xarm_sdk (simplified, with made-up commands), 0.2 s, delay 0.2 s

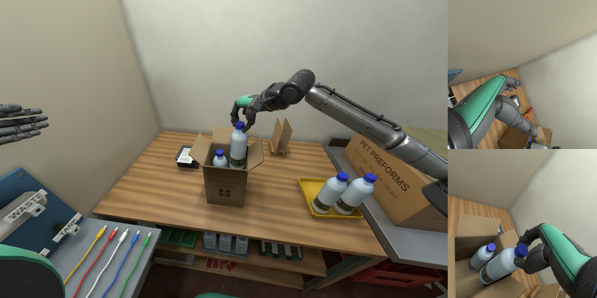R 544 23 344, 20 17 -96, 65 71 26, 23, tips 15 26 124, 24 64 126, 6 64 125, -10 43 56, -22 42 51. L 330 482 463, 75 -66 -7, -58 -70 43, 96, tips 15 12 123, 21 -106 124, 4 -106 125, -13 -107 122, -28 -104 102. Base. Head 8 38. Camera 94 13 604, 77 12 -63, 15 -99 0
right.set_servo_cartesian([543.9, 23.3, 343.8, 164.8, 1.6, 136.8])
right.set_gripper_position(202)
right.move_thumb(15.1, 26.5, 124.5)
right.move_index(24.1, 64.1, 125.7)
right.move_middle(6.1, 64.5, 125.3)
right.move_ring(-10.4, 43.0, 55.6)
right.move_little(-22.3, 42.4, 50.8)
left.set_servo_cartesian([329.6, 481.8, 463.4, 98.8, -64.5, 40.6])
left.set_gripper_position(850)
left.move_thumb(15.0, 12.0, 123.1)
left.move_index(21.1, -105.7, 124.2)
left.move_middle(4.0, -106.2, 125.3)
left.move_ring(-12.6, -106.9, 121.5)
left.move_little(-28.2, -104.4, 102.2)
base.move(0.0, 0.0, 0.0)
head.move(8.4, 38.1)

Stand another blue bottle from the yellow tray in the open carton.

right.set_servo_cartesian([544.3, 23.9, 258.3, 164.2, 2.4, 136.9])
right.set_gripper_position(71)
right.move_thumb(18.8, 58.6, 112.0)
right.move_index(21.2, 48.9, 120.6)
right.move_middle(5.6, 50.5, 119.3)
right.move_ring(-10.6, 42.8, 55.7)
right.move_little(-21.7, 41.9, 51.2)
left.set_servo_cartesian([328.7, 481.5, 463.7, 98.8, -64.5, 40.7])
base.move(0.0, -0.1, 0.0)
